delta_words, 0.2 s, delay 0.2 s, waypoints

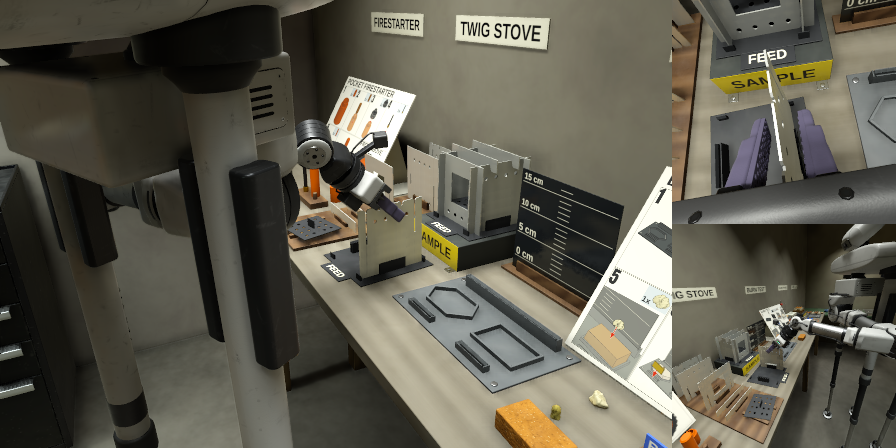R 91 393 967, 63 70 33, 47 0 -88, 26. Base. Camera 520, -2 39 92, 100 4 0

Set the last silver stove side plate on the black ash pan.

R up 14 tipaway 0 open 3
